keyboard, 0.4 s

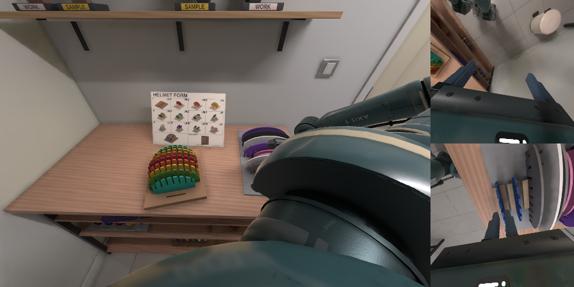R 273 457 356, 1 100 0, 6 0 100, 13. L -404 127 -147, -1 100 0, -71 0 -71, 110. Base. Head -45 41. Camera 586, 0 65 76, 100 0 0

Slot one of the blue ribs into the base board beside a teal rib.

R> f3
